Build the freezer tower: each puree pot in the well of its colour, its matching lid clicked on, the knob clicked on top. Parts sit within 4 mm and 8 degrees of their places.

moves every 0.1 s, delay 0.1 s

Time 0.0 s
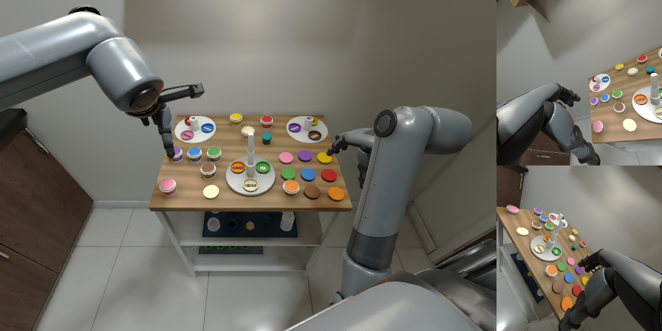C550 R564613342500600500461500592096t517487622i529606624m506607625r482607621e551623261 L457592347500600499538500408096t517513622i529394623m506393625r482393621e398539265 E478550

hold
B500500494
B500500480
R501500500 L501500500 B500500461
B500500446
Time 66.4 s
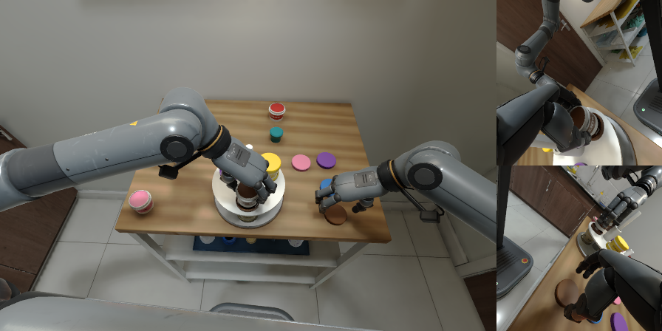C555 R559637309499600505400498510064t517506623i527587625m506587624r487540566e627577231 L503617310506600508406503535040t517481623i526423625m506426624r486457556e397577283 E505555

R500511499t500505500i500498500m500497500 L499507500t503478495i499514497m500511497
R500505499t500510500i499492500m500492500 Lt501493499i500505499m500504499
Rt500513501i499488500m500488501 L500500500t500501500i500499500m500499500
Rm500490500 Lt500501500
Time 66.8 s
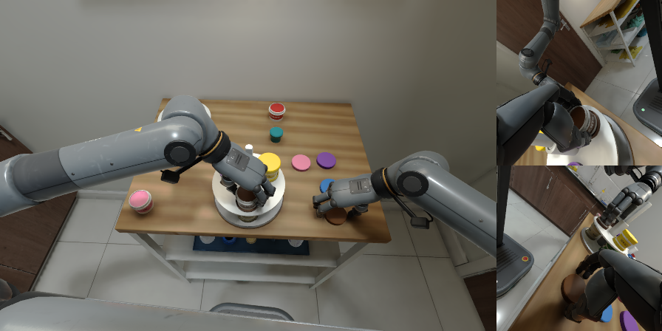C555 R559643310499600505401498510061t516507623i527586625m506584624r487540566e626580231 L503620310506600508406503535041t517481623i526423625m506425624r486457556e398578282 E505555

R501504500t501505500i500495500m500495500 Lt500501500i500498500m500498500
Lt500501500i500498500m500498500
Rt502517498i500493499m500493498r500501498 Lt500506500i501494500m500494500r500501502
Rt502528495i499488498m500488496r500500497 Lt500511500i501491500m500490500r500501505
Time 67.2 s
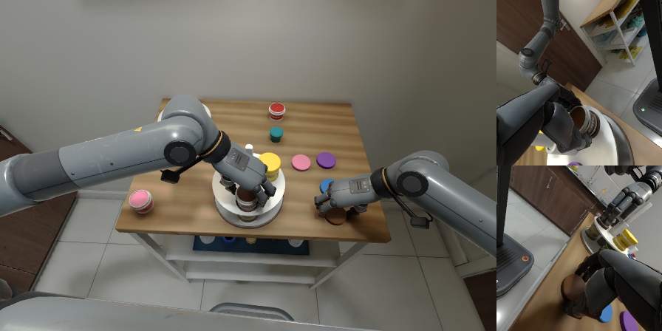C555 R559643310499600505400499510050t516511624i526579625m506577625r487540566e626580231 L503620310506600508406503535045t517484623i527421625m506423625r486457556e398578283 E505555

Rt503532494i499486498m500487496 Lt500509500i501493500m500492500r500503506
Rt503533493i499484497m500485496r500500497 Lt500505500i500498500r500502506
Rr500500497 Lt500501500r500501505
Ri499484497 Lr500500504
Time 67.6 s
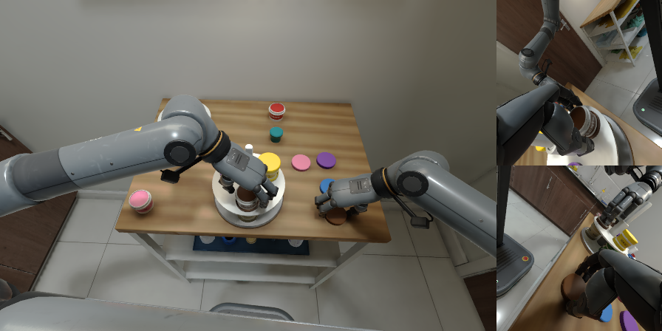C555 R559643310499600505401499510047t516513623i526578625m506575624r487540563e626580231 L503620310506600508406503535063t517493623i527413625m506414625r487460562e397578283 E505555

R500502500r500500497 L500497500t500499500
R500489500499499500500 L499485499r500500502
R498474500500498500500 L499471499
R490461504501493500500r500501498 L498459499
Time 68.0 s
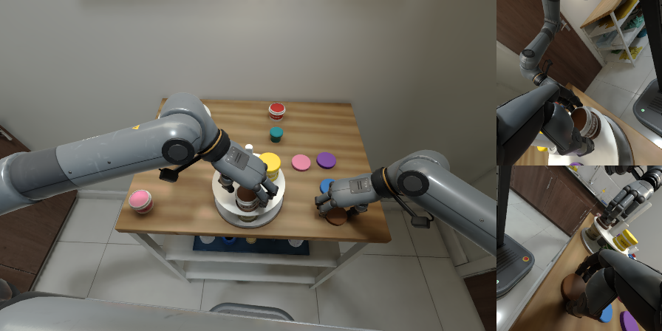C555 R559641309499600504400499509047t516513623i526578624m506575624r487540560e626579231 L503617310506600508406503535062t517493623i527414625m506414625r487460566e397577282 E505555

R480457507501488500500 L496452501
R473462508501484500500 L495450505499499501500
R469469508501482501500r500501498 L492451510499498501500e500476510
R466474506501482501500 L487454515499496500500
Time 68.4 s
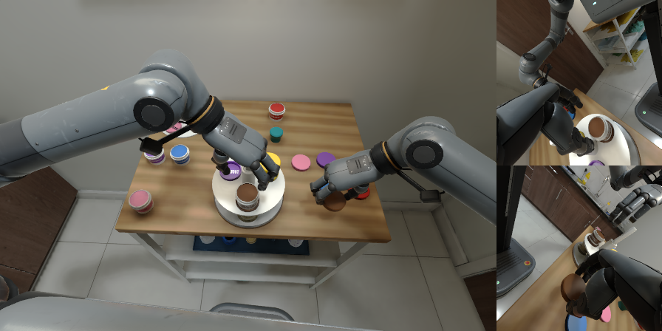C555 R551624312499600506400499493047t516513623i526578624m506575624r487541558e626577241 L501597311506600508406503534062t517493623i527414625m506414625r487460567e396569287 E505555

R462477502501482500500 L480459518499493500500
R457479498502482500500 L469473520499488500500
R452480496502484501500 L461488521499485501500
R449482494501486501500 L457505520498483501500
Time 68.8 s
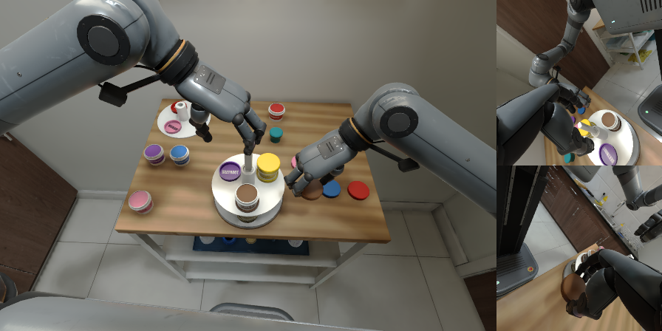C555 R535614313496600508406499466047t516513623i526578624m506575624r487542556e618580258 L492581318505600508403503523062t517493623i527414625m506414625r487460567e392560284 E505555

R449484493500489501500 L457517518498482500500
R452487494500492501500 L459524516499482500500e479485460
R456489495501495501500 L461528515499483501500e483483463
R467491496501497501500 L463531514499483501500e488485468
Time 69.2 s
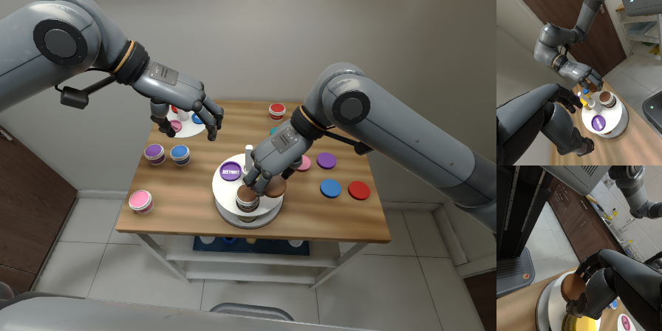C555 R513607310494600508414499450047t516513623i526578624m506575624r487542556e607582275 L474586326503600506400503497062t517493623i527414625m506414625r487460567e383554268 E505555

R479495498500498501500 L465533515499483501500e492486475
R491499499 L466535516499483501500e494492481
R498499501 L467534518499482500500e496496485
L469535519499482500500e497500490
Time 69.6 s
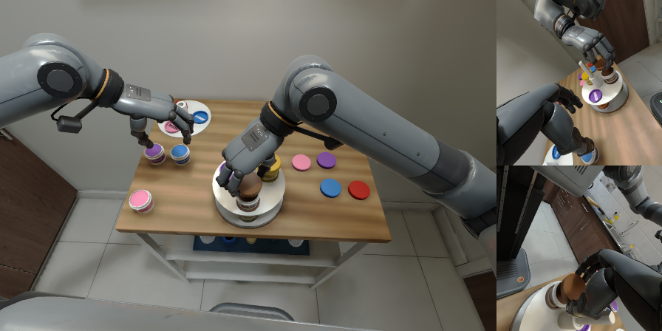C555 R503604309494599508415499447047t516513623i526578624m506575624r487542556e599582281 L458600333500600504404502471062t517493623i527414625m506414625r487460567e379549257 E505555

L470535521499482500500
L472534524499482500500
L475533526499483499500
L478530528499483499500
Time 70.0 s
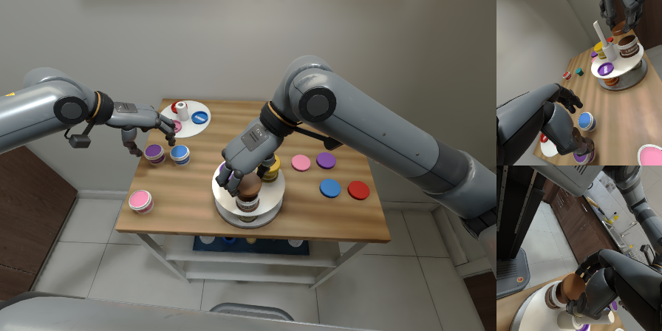C555 R503604309493599508415499447047t516513623i526578624m506575624r487542556e599583281 L444616342500600502416501446062t517493623i527414625m506414625r487460567e378552255 E505555

L482526527499484500500
L488518521500489500500
L494511514501493500500
L498505507
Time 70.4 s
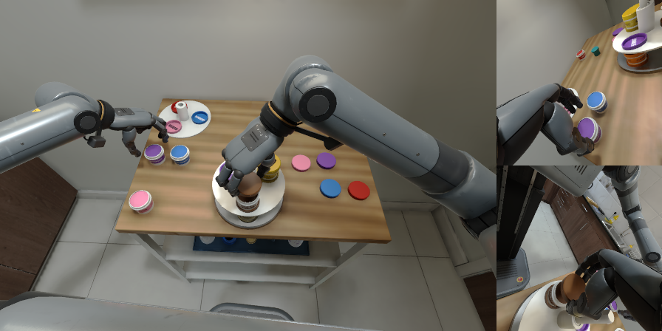C555 R503604309493599508415498447047t516513623i526578624m506575624r487542556e599583281 L436627353501600500429500429062t517493623i527414625m506414625r487460567e380562258 E505555

hold
L501499501500500500500
hold
hold
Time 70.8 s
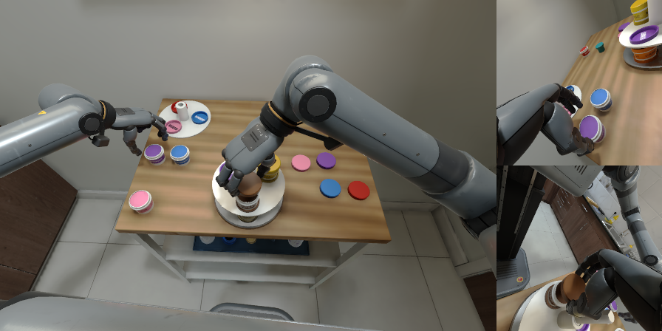C555 R503604309493599508415498447047t516513623i526578624m506575624r487542556e599583281 L435628355501600500432501427062t517493623i527414625m506414625r487460567e380563259 E505555

R500508500501500500500 L499509500
R500516499502500500500t503533492i499484497r500501500 L499517500500500501500
R500518499502500500500 L499521500
R501516500 L499519500
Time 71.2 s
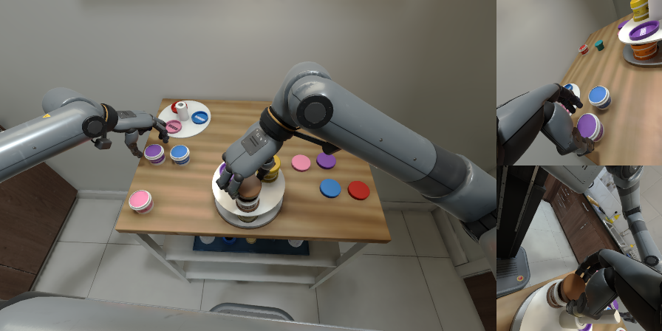C555 R503608309493599509415499447047t516513623i526578624m506575624r486542556e600584280 L435632355500600500432500427062t517493623i527414625m506414625r487460567e381565259 E505555

R500515500 L499516499
R500515500t504537490i499481496m500482494 L500511500t500497500i500502500m500503500
R500514500t505540488i498479496m500481493 L501506500t500491500i499507500m500508500
R500512500t505541488m500480493 L500502500t500488500i499511500m500512500
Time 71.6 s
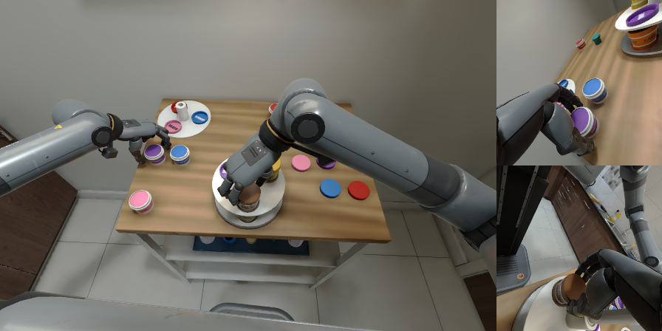C555 R503615309493599510415500447046t515514623i526578624m506575625r486543556e600586278 L435639355500600500431500427061t517492623i527414625m506414625r487460567e382569259 E505555

R501512500500500499500 Lt500488500i499511500m500512500
Lt500490500i499511500m500510500
Lt501492499i500504499m500503499r500500499
Lt502476495i499510498m500509497r500500497
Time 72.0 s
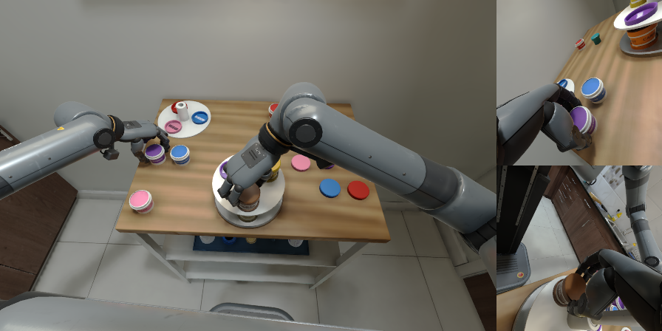C555 R502616310493599511415500447046t514514623i526577624m506575624r486543556e600587278 L435640355500600501431500427042t516484624i526424625m506426625r487460567e382570260 E505555

Rt506539489i498481496m500482494 Lt504462488i499517496m500515494
Lt504462487i499519495m500517493r500500497
L500501502t504461486i498523494m500521493r500500497
Lr500500497
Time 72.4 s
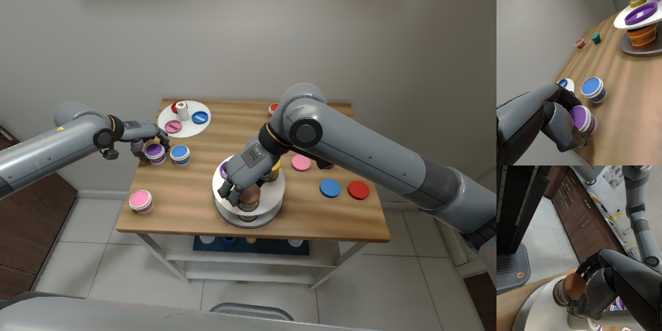C555 R502616310493599511415500447046t514513623i526577624m506574624r486543556e600587278 L435640355500600500431500427039t516480623i526423625m506425624r487460563e382570260 E505555

L500501502r500500497
Lr500500497
hold
Rt506538490m500483495 Lt506462487r500499498
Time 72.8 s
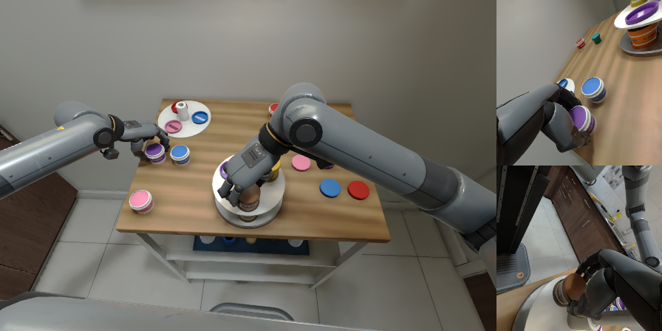C555 R502616310493599511415500447046t514513623i526577624m506574624r486543556e600587278 L435640355500600501431500427039t515480623i526424625m506425625r487460560e382570260 E505555

R501505500t503520497i499491499m500491498 L500493501t505464488i498522495m500520493r500499498
R500498500t500501500i500499500m500499500 L500480501t505466489i498521495m500519494
R500494500t500499500i500501500m500501500 L505467499t505468490i498520496m500518494r500499499
R500495500t500499500i500502500m500501500 L515458495500501500500i498519496
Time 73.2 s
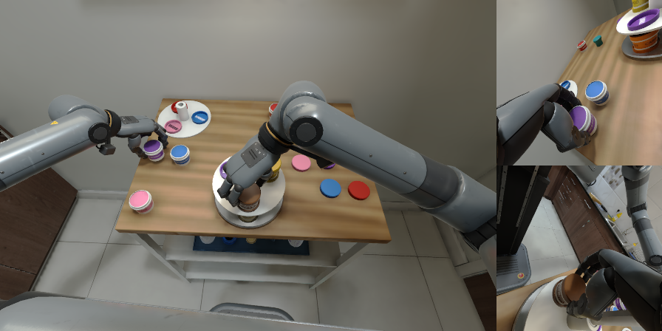C555 R502615309494599510415500447049t514511623i526578624m506575624r486543556e600586278 L435634355500600500432500427039t516480623i526424625m506425625r487459558e382567259 E505555

R501495499t500499500i500502500m500502500 L527461491500503500500t504469491m500517495r500499499
R501494499t500499500i500502500m500502500 L538472488499506500500t503470491r500499499
R502487499500501500500t501494500i501508500m500510500r500498504 L544482486499507500500m500516495r500499499
R504477499500502500500t502495500r500497506 L547488485500507499500
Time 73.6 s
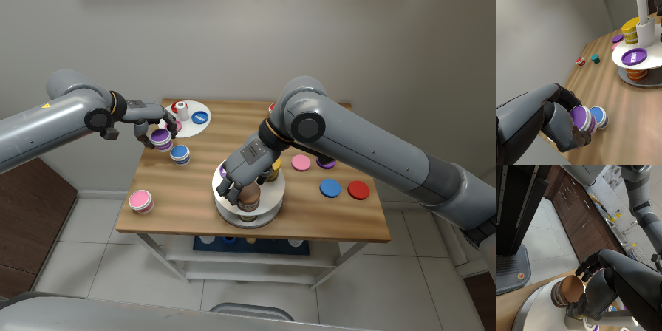C555 R502612309494599511415500447053t514509623i527580624m506578624r486543556e600585279 L448620351499600500427500431040t517481623i526423625m506425625r486458556e381562261 E505555

R511470500499506500500t502497500i500505500r500498507 L549492484500507499500i499518496
R522468504499513500500t502500500r500499506 L549493482500508499500
R530474510499517500500t501501500r500500504 L548494481500507500500
R534483515498518499500r500500503 L548494480500506500500
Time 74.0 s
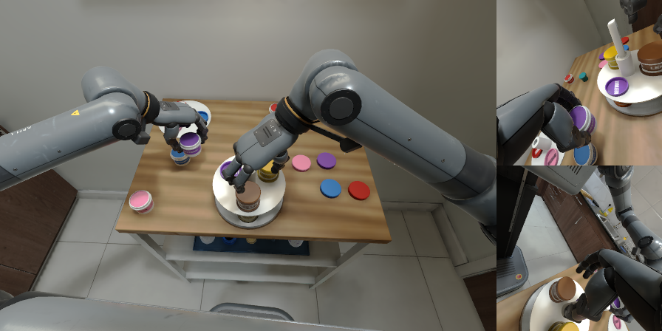C555 R509599310495599511409500459064t516506623i527587624m506586624r487540564e604581278 L469616344500600500420500440040t517481623i526423625m506425625r486457556e384568266 E505555

R535493520498518499500t500501500 L546495479500506499500
R536502524498518500500 L542496478500505499500t503471492
R537509527498518500500 L534497481500503500500
R537514528499518500500 L523497487500502500500
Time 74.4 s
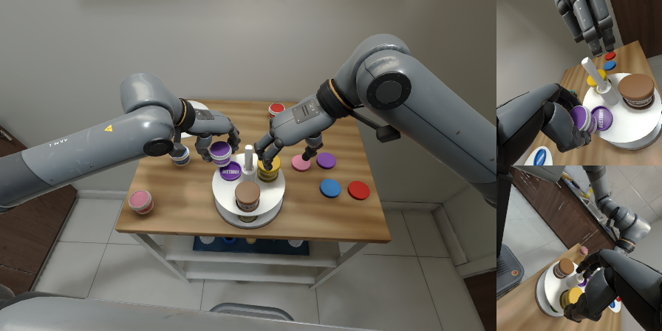C555 R525598320498600508401499486063t517506623i527587624m506586624r487540566e613578269 L488614334500600500416500446040t517481623i526423625m506425625r486457556e391575274 E505555

R536519529499519500500 L513498492
R535523529499518500500
R533525529499518500500
R531526529499518500500
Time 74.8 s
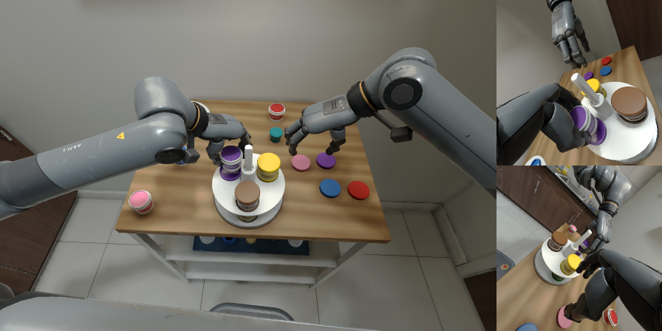C555 R541606332500600506401499514063t517506623i527587624m506586624r487540566e618579261 L493613332500600500415500447040t517481623i526423625m506425625r486457556e394578277 E505555

R529526527499518500500
R526526524499518500500 L500500500
R522524522500518500500
R519523520500519500500
